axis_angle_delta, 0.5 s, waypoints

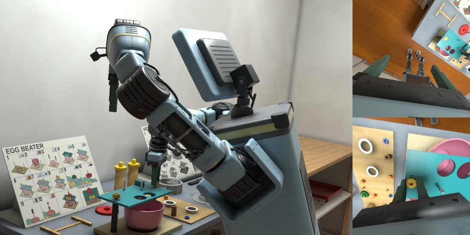R 418 -302 982, 0 0 -100, -1 100 0, 24. L 406 160 1332, 0 0 -100, 0 -100 0, 110. Base. Camera -104 1510 1544, 24 -96 -16, -96 -26 9

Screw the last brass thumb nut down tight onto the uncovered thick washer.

right position: 0.0 0.0 0.0; rotation: 0.00 0.00 -1.00 67.0; gripper: 0.0
left position: 0.0 0.0 0.0
base: 0.0 0.0 0.0
